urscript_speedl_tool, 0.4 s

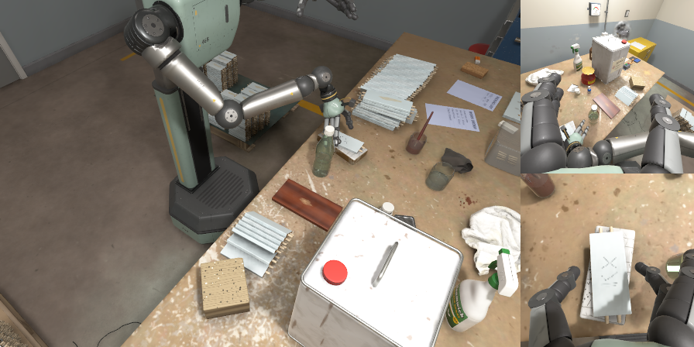R 332 859 944, 46 81 -36, -59 -2 -81, 83, tips 0 -51 145, 23 102 129, 0 50 147, -23 102 129. L 188 413 955, 11 36 -93, -99 -8 -14, 126, tips 0 76 145, 23 -74 147, 0 -74 147, -23 -103 129. Camera 938, 1 76 65, 100 -1 0

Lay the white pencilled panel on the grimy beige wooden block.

speedl(in_tool([-0.009, 0.001, 0.010, 0.01, 0.00, -0.02]), a=5) # right
rq_move(85) # right
set_thumb([0.000, 0.000, 0.000]) # right
set_index([0.000, 0.000, 0.000]) # right
set_middle([0.000, 0.000, 0.000]) # right
set_ring([0.000, 0.000, 0.000]) # right
speedl(in_tool([0.000, 0.000, 0.000, 0.00, 0.00, 0.00]), a=5) # left
rq_move(0) # left
set_thumb([0.000, 0.000, 0.000]) # left
set_index([0.000, 0.000, 0.000]) # left
set_middle([0.000, 0.000, 0.000]) # left
set_ring([0.000, 0.000, 0.000]) # left
